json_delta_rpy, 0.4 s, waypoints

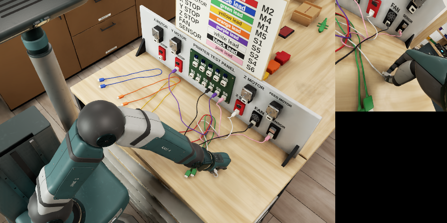R 246 498 15, -7 4 -100, 48 88 0, 1, tips 12 34 124, 16 56 125, 7 45 64. Base. Camera 503 21 1009, -45 42 -78, 69 72 -1

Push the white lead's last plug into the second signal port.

{"arm": {"position": {"x": 5.4, "y": 3.3, "z": -8.4}, "rotation": {"roll": 6.3, "pitch": 12.1, "yaw": -17.6}, "grip": 0.00, "thumb": {"thumb_x": 3.3, "thumb_y": 5.7, "thumb_z": -1.0}, "index": {"index_x": 0.7, "index_y": -4.4, "index_z": -1.4}, "middle": {"middle_x": 0.0, "middle_y": -0.2, "middle_z": 2.7}}, "base": {"forward": 0.1, "left": 0.0, "turn_left": 0.0}}
